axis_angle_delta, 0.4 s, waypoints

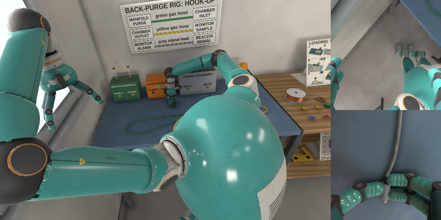R 530 -239 -1, 2 6 -100, -97 26 0, 4, tips 0 -11 129, 12 10 130, -12 10 130. L 280 338 426, 0 0 -100, 0 -100 0, 126, tips 0 75 145, 12 -74 147, -12 -74 147. Base. Camera -218 387 723, 62 -48 -62, -67 -74 -10

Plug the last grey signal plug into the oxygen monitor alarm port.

right position: -0.1 0.0 2.2; rotation: 0.16 -0.69 -0.71 0.7; gripper: 0.0; thumb: 0.0 1.7 -1.2; index: 0.0 -1.3 -0.8; middle: 0.0 -1.6 -0.9
base: 0.0 0.0 0.0
